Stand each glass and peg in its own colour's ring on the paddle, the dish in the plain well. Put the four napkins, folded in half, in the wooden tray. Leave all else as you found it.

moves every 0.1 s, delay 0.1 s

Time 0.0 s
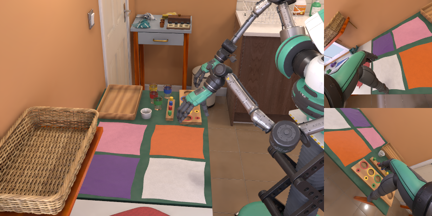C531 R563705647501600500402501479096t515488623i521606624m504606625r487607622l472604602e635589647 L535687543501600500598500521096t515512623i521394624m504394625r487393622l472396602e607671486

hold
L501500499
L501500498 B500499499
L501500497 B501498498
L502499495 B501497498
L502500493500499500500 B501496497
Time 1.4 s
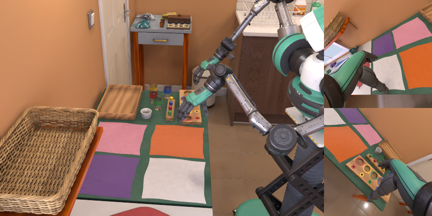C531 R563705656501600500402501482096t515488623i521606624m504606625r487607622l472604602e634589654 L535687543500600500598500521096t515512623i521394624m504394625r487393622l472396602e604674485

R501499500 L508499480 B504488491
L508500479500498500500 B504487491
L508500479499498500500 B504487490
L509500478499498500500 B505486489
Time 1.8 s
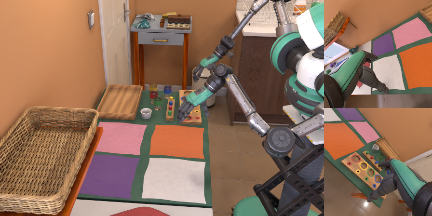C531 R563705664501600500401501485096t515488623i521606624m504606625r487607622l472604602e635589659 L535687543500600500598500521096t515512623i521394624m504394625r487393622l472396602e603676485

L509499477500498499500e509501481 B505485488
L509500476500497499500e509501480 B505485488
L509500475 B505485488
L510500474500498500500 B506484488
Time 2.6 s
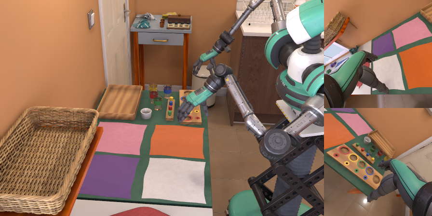C531 R564705681501600500400501491096t515488623i521606624m504606625r487607622l472604602e635589673 L535687543500600500598500521096t515512623i521394624m504394625r487393622l472396602e600679485

L511499473 B506483487
L510500473500498499500 B505483487
L510500473500497499500 B505483487
L511500473499497500500 B506483487
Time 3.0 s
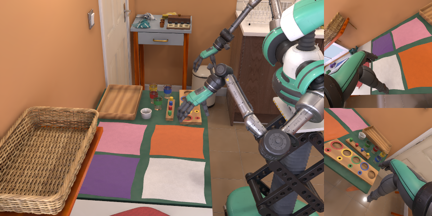C531 R566705693501600500400501495096t515488623i521606624m504606625r487607622l472604602e636589681 L535687544500600500598500520096t515512623i521394624m504394625r487393622l472396602e600680486

L511499473499498500500e517496478 B506484487
L510500473500498500500e518495478 B506484487
L509500474500497500500e518496480 B505484487
L510500474 B505484488
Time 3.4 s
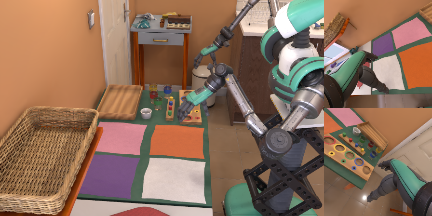C531 R568705704501600499400501499096t515488623i521606624m504606625r487607622l472604602e637589688 L535687544500600500598500520096t515512623i521394624m504394625r487393622l472396602e601679486

L510499476500498499500 B505484488
L510499476500498499500 B505485489
L508500477500498500500 B505485489
L508500477500498500500 B505486489
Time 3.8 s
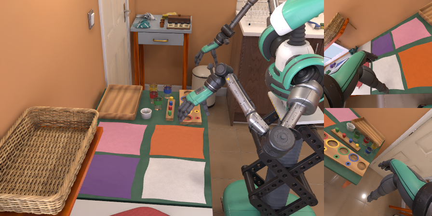C531 R570705713501600500400501503096t515488623i521606624m504606625r487607622l472604602e639589696 L536687545500600500598500520096t515512623i521394624m504394625r487393622l472396602e603677487

L508500478500498500500 B505487489
L508500480500498500500 B504488490
L508500480500498500500 B504488491
L507499482500498500500 B504488492
